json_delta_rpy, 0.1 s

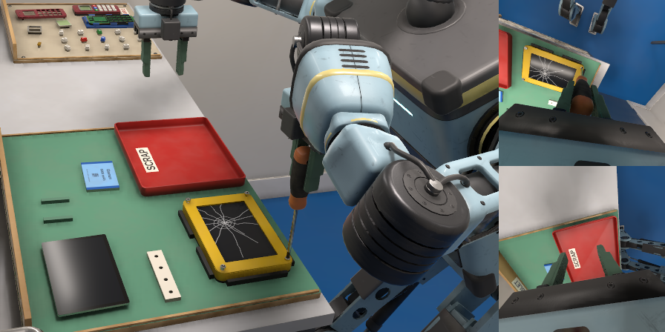R 417 -374 164, -2 -1 -100, -100 0 2, 56. L 322 74 191, -3 -1 -100, -13 99 -1, 29. Base. Camera 758 813 708, -36 -78 -52, -93 35 13

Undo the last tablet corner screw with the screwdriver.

{"left": {"position": {"x": 0.0, "y": -0.2, "z": 0.0}, "rotation": {"roll": 0.0, "pitch": 0.0, "yaw": 13.0}, "grip": 0.00}}
